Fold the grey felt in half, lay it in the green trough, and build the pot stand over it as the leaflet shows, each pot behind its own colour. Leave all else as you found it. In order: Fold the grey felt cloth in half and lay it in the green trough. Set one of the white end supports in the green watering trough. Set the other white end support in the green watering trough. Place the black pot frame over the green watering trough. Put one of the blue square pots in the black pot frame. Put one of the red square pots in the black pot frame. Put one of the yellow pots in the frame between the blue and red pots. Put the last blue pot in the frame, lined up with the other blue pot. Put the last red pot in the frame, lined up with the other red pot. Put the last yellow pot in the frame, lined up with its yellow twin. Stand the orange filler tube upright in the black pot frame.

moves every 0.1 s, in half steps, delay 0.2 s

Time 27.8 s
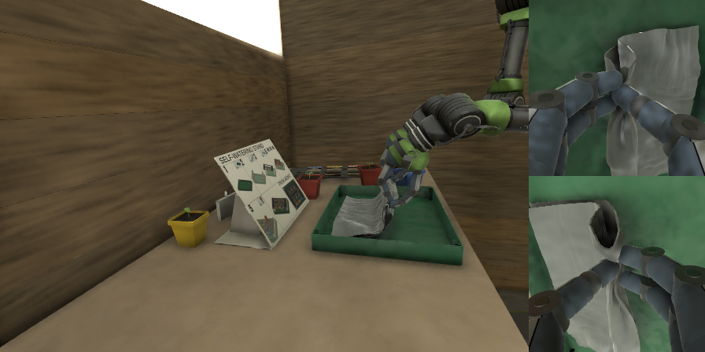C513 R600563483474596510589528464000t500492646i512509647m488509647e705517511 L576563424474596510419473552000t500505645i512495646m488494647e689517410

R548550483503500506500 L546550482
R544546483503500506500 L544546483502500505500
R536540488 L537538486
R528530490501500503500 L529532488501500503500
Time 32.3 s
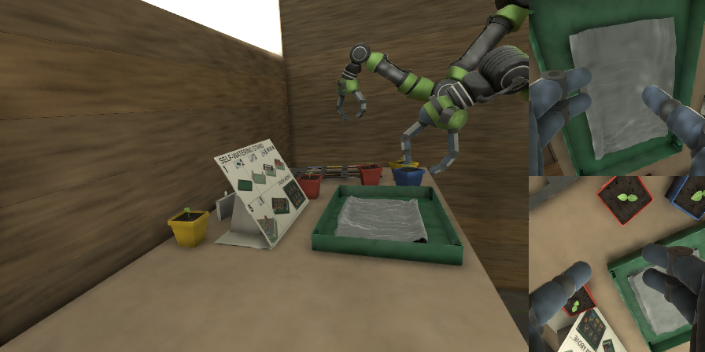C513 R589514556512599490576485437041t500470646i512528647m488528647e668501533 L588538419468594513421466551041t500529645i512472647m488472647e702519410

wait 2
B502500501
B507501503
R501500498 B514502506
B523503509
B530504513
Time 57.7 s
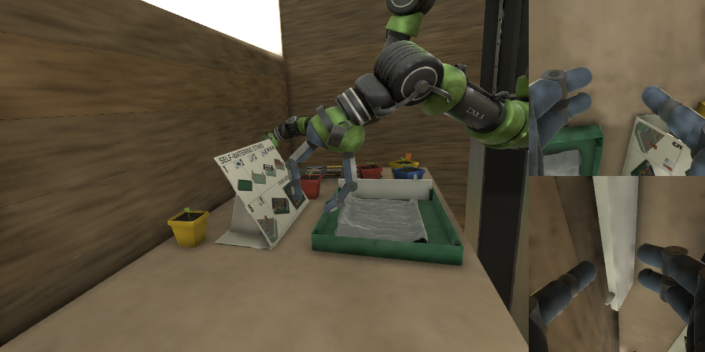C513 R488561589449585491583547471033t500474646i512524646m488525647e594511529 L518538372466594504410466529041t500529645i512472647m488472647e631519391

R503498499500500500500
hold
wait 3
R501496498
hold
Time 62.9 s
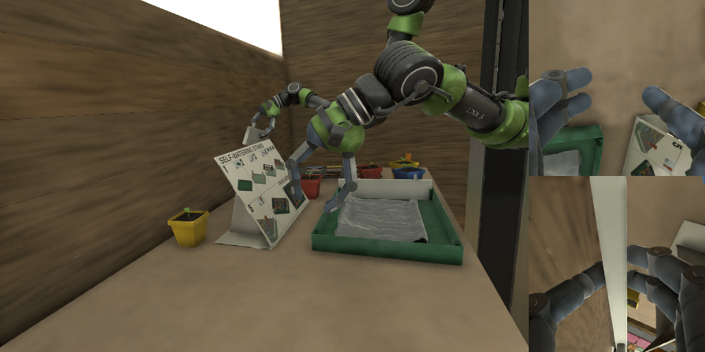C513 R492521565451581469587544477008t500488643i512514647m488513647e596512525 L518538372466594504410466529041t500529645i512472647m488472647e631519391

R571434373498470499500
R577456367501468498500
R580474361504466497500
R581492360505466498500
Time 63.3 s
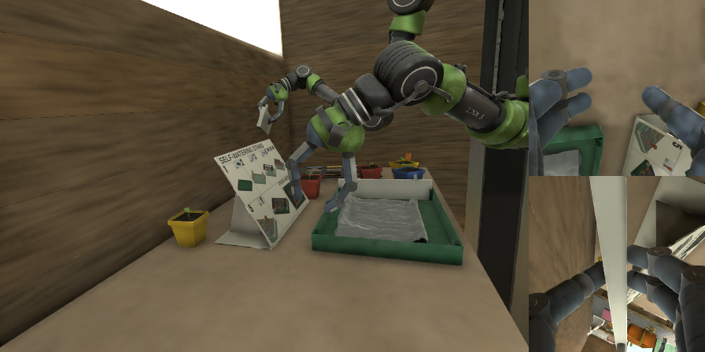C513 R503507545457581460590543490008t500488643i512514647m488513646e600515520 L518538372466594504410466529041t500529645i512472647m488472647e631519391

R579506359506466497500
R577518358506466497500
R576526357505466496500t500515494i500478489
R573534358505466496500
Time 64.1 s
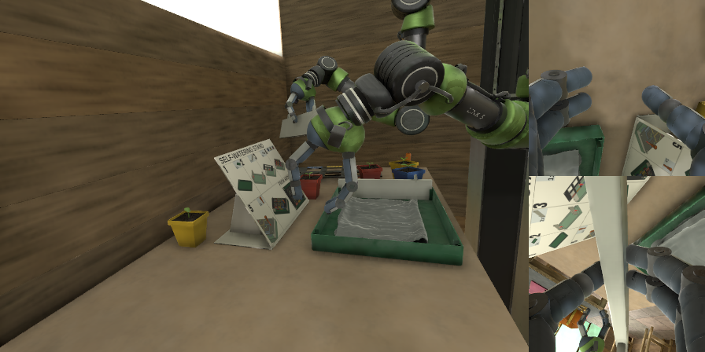C513 R529512497477586454588538528009t500487643i512514647m488512646e623519502 L518538372466594504410466529041t500529645i512472647m488472647e631519391

R555554357505462496500
R552556358505462496500
R551558357502462496500
R550560359502462496500
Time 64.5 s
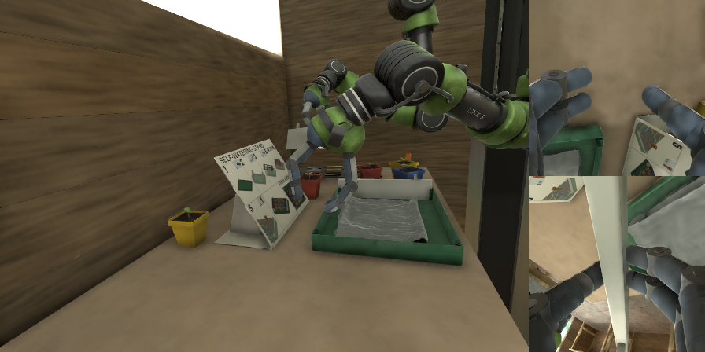C513 R539521473490588454581534547009t500487643i512514647m488512646e635518501 L518538371466594504410466529041t500529645i512472647m488472647e631519391

R548564358502460496500
R546566357504460497500
R546568357504460497500
R543568362504460497500
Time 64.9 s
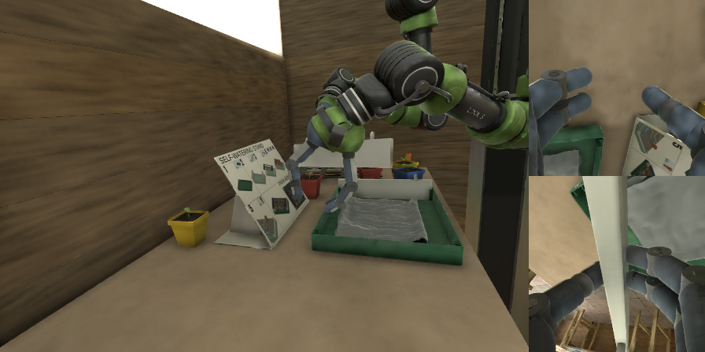C513 R549533446504590456568530567009t500487643i512514647m488512646e636518508 L518538372466594504410466529041t500529645i512472647m488472647e631519391

R541568370503462495500
R535562385502464496500
R531556401502468496500
R524548422501472498500 L502498501
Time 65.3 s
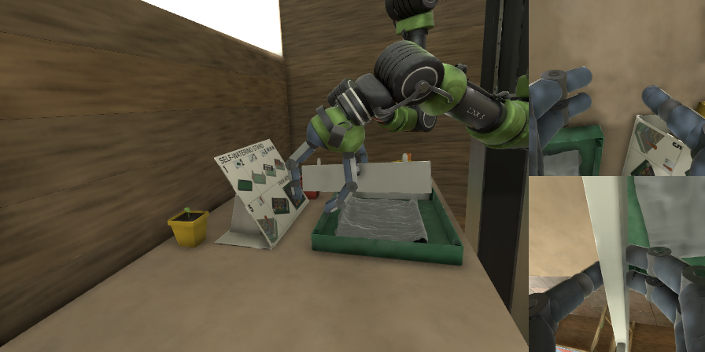C513 R555543426514590460554527580009t500487644i512513647m488512646e629518507 L518538371466594504410466529041t500529645i512472647m488472647e631519391

R518540442501478498500
R513528464501486498500
R507516479500492500500
R506506489500496500500
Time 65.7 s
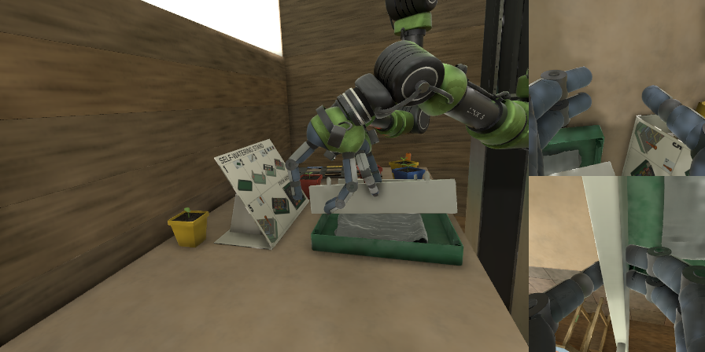C513 R560552412522591464540525588009t500487644i512513647m488512646e621519502 L518538371466594504410466529041t500529645i512472647m488472647e631519391

hold
hold
hold
hold
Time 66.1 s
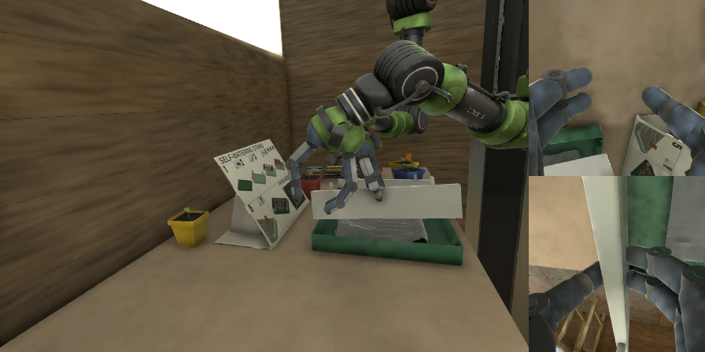C513 R560553411523591465538525589009t500487644i512513647m488512646e620519501 L518538371466594504410466529041t500529645i512472647m488472647e631519391

Rt500515494m500480489
R501500503
R500500504
hold
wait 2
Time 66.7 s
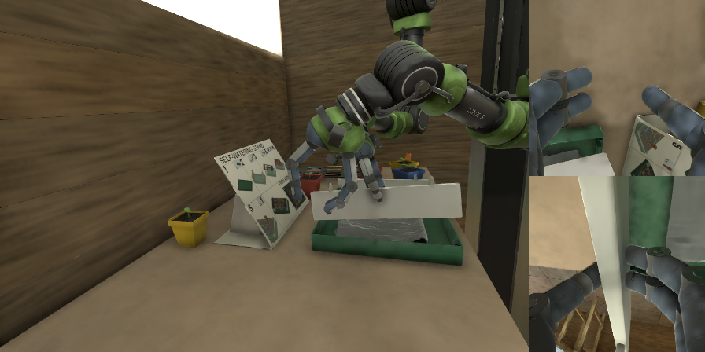C513 R560553411522591465538525589009t500486644i512513646m488512646e620519501 L518538371466594504410466529041t500529645i512472647m488472647e631519391

R504508502505498498500
R505518503511498497500
R505528503514496496500
R504532505511498497500
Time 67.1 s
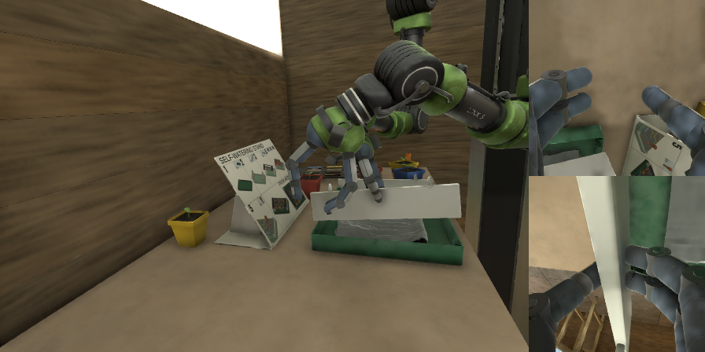C513 R560554411523591466538523589009t500486644i512513646m488512646e620519501 L518538371466594504410466529041t500529645i512472647m488472647e631519391

R503528504508498498500
R503520504
R504514502
R504514500
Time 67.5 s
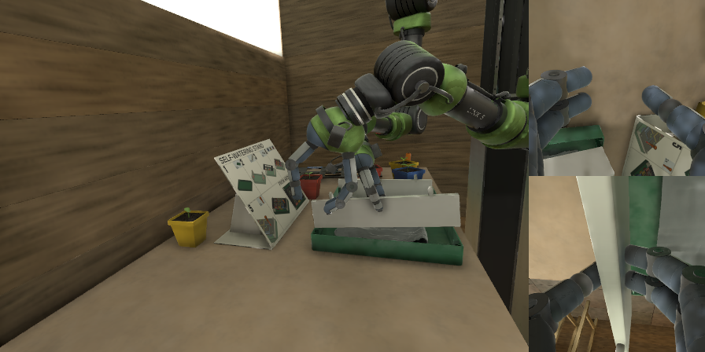C513 R561559412525593473537517591009t500486644i512513646m488512646e618519500 L518538371466594504410466529041t500529645i512472647m488472647e631519391

R503516499
R502516501
R499514502499500502500
R498512504
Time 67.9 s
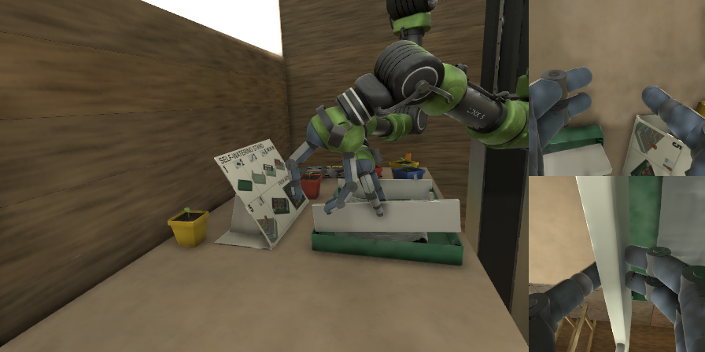C513 R561562412526593473537516591009t500486644i512513646m488512646e618519500 L518538371466594504410466529041t500529645i512472647m488472647e631519391

hold
hold
hold
hold
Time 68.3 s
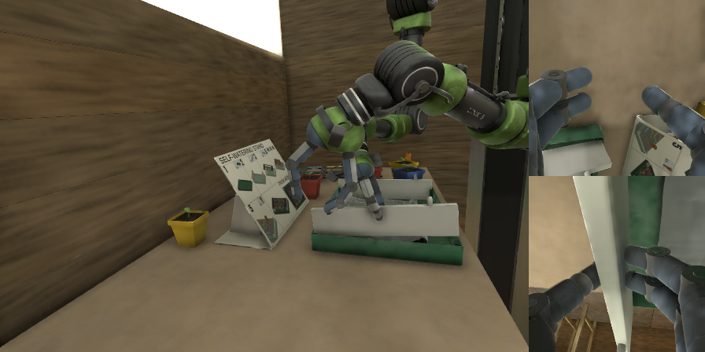C513 R560564412525593473537517591009t500486644i512513646m488512646e618519500 L518538371466594504410466529041t500529645i512472647m488472647e631519391

R500500500501502503500
R498504499499504506500
R500506500501504507500
R502508501501502507500
R504508502502500508500
R504510500502500508500
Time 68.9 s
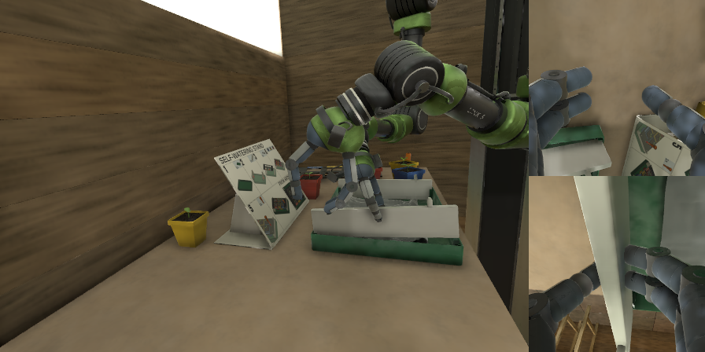C513 R560565412522594472538518591009t500486644i512513646m488511646e619519501 L518538371466594504410466529041t500529645i512472647m488472647e631519391

R504512500503500506500
R503512499502500505500
R502510501
R502504501501500503500
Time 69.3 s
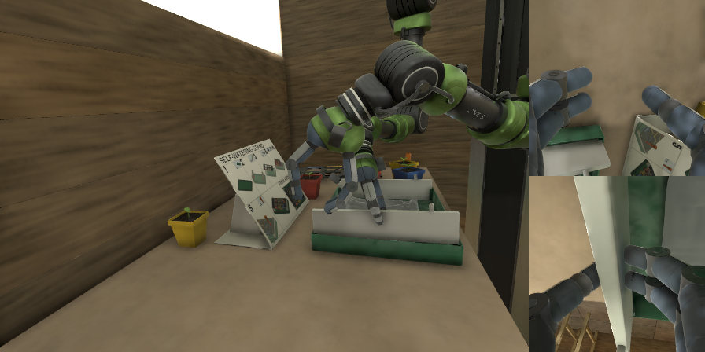C513 R561567411518595474537518591009t500486644i512513646m488511646e620519501 L518538371466594504410466529041t500529645i512472647m488472647e631519391

R501500503
hold
hold
R501504503
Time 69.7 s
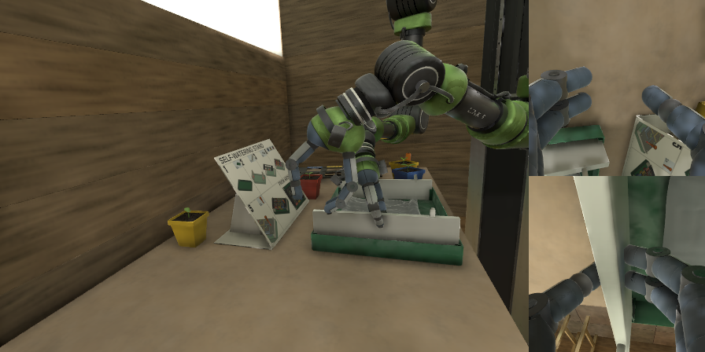C513 R561568411517595474537518591009t500486644i512513646m488511646e620519502 L518538371466594504410466529041t500529645i512472647m488472647e631519391

R501510503
R501520503t500517493i500479489m500482491
R501526503
R501528503
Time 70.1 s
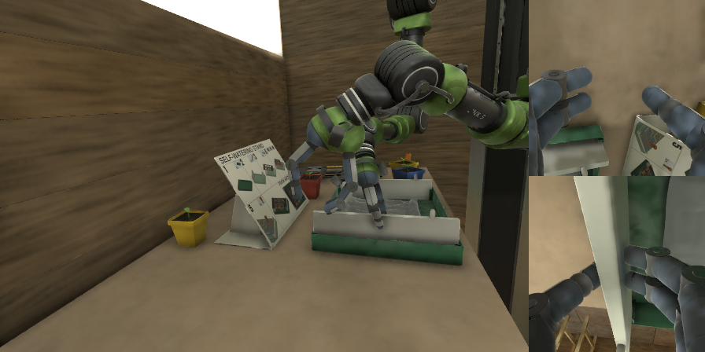C513 R561569411517595474537518591009t500486644i512512646m488511646e620519502 L518538371466594504410466529041t500529645i512472647m488472647e631519391

R501526503
R501520503
R501514503
hold
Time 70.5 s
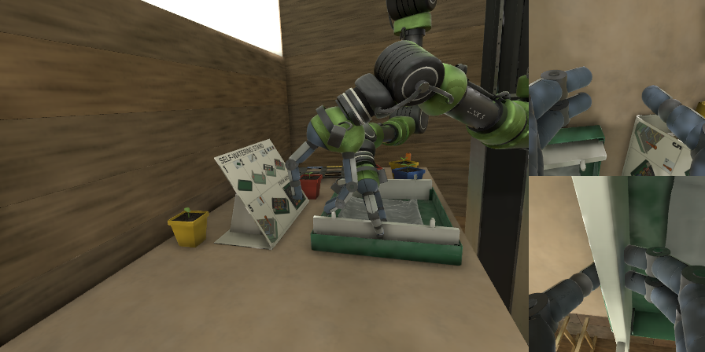C513 R561574411517595474537518591009t500486644i512512646m488511646e620519502 L518538371466594504410466529041t500529645i512472647m488472647e631519391

hold
hold
Rt500513495i500484492m500486493
R502502501t500504499i500494498m500495498
R502500501t500499500i500501500m500501500
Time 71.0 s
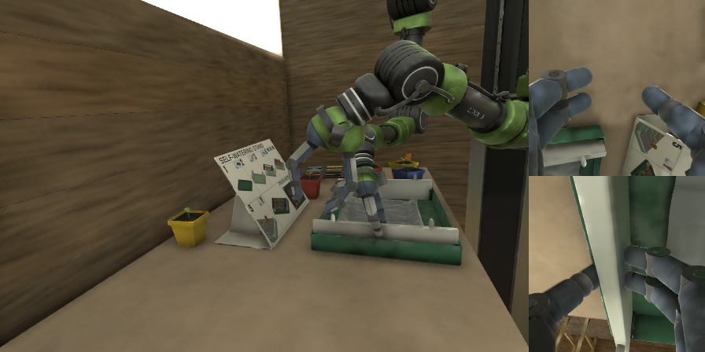C513 R561575411517595474537518591009t500486644i512513646m488511645e620519501 L518538371466594504410466529041t500529645i512472647m488472647e631519391

R502498501t500498500i500502500m500502500
R504486502t500497500i500503500m500503500
R502472501t500496500i500504500m500504500
R493458508502496501500t500486501i500513500m500513501
R481450519504490502500t500481501i500519500m500520501
R460448535505482503500t500485501
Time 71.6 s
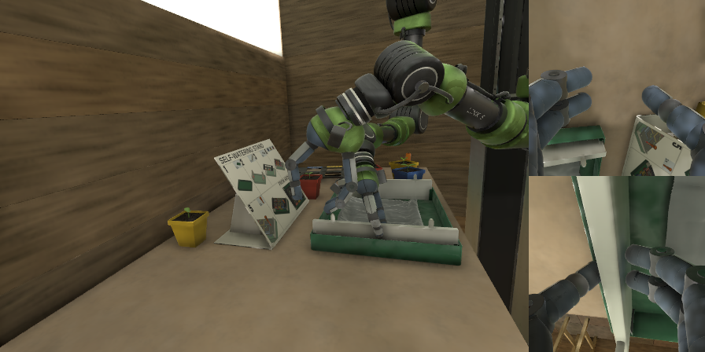C513 R561573411517595474537518591016t500482645i512516646m488515646e620519502 L518538371466594504410466529041t500529645i512472647m488472647e631519391

R442448548507476504500t500492500m500511500
R424448561508472507500
R413446571510468507500t500499500
R408446577510468507500
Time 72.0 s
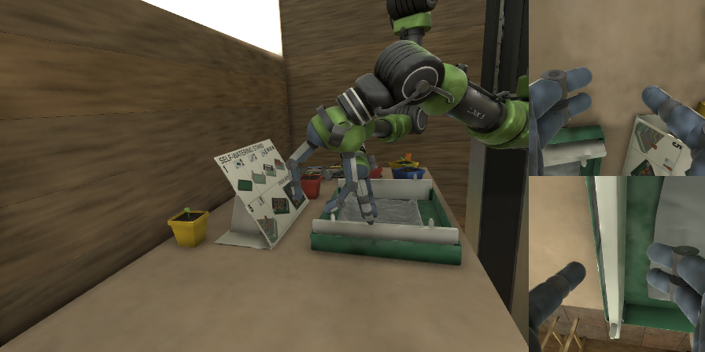C513 R555565416517596478529516594051t500465646i512533647m488533647e617519499 L518538371466594504411466529041t500529645i512472647m488472647e631519391

R411446577510468507500
R419452570510470507500
R428458561507474508500
R444466549506478506500
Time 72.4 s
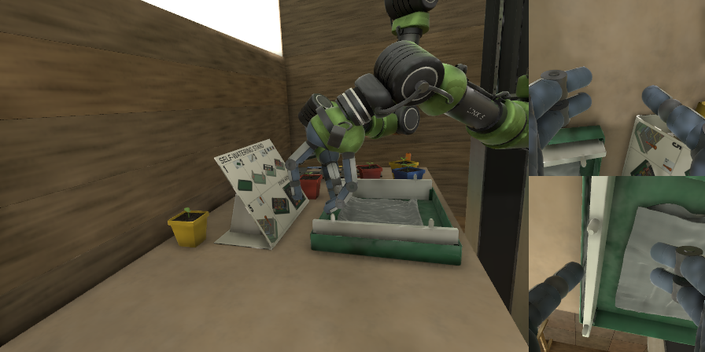C513 R539556428516598486510512599054t500464646i512535647m488535647e607517495 L518538371466594504410466529041t500529645i512472647m488472647e631519391

R457474538504484505500
R472482526504488505500
R482488516
R493494508
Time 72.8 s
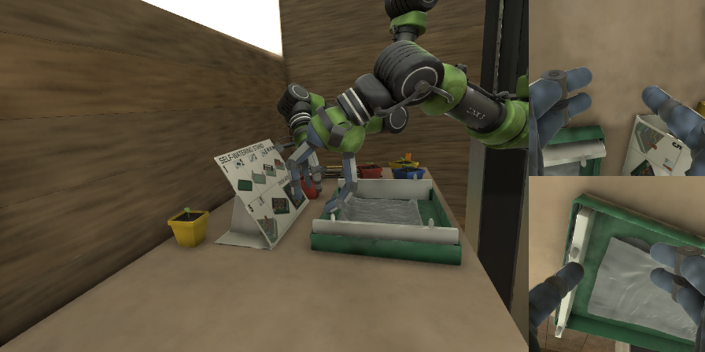C513 R528550438514599492496509600054t500464646i512535647m488535647e597515493 L518538371466594504410466529041t500529645i512472647m488472647e631519391

hold
hold
hold
B500499497
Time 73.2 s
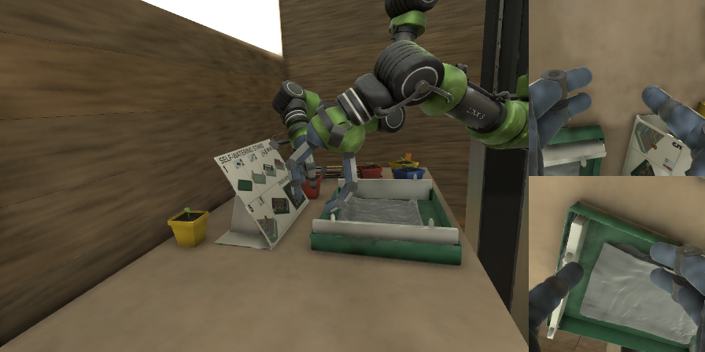C513 R526548440513599493493508599054t500464646i512535647m488535647e595514492 L518538371466594504410466529041t500529645i512472647m488472647e631519391

B498496490
B496492478
B494487466
B492483455
B490479445
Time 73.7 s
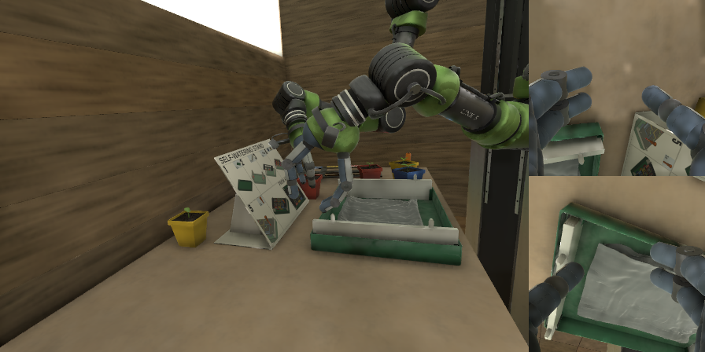C513 R526548446513599493497507600054t500464646i512535647m488535647e599514498 L516539378466594506412466533041t500529645i512472647m488472647e628519396

B489477436
B487474429
B486473424
B485471420
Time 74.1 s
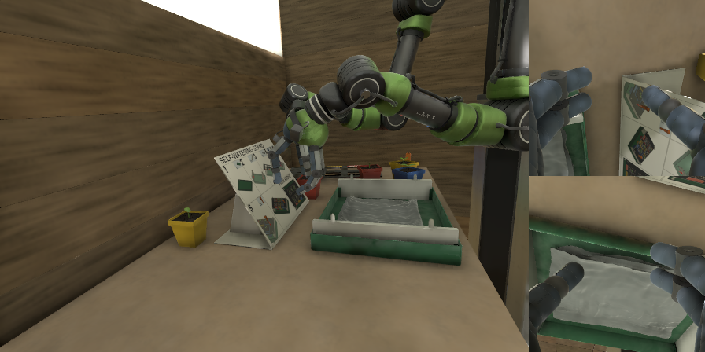C513 R529548472512599491511508599054t500464646i512535647m488535647e608514511 L510538406467594510417466545041t500529645i512472647m488472647e624519406

B485471418
B485470418
B485471420
B486472423
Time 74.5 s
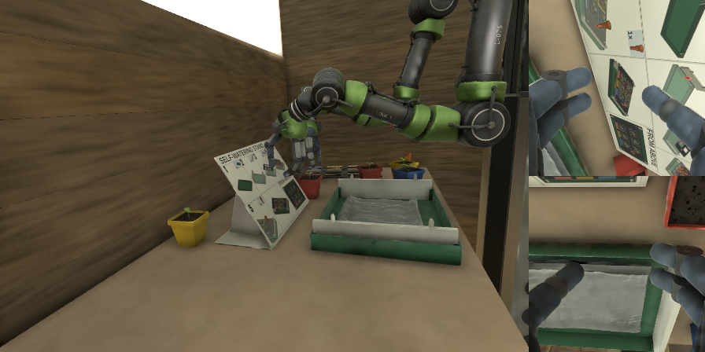C513 R544548515509599488536508593054t500464646i512535647m488535647e633514536 L509538457471594518431466565041t500529645i512472647m488472647e619519430

B487474429
B488476436
B490480444
B492483453
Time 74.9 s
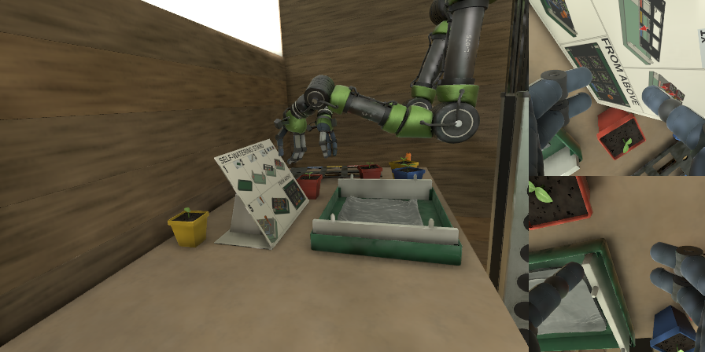C513 R563548545506599487553508584054t500464646i512535647m488535647e650514546 L517538495475594523445467577041t500529645i512472647m488472647e619519444

B494487464
B496491476
B498496488
hold
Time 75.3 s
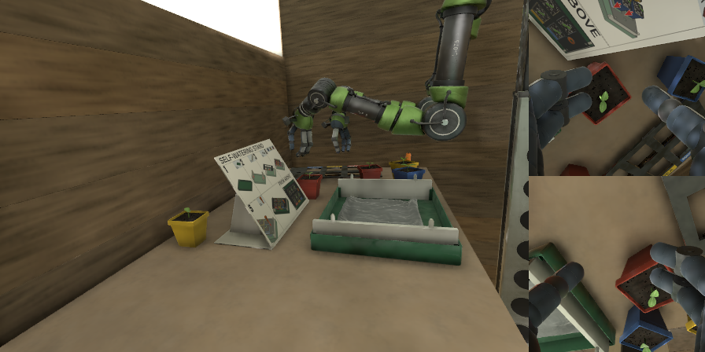C513 R580548564504599486565508576054t500464646i512535647m488535647e666514553 L527538520479594527456466584041t500529645i512472647m488472647e621519456

hold
hold
hold
hold
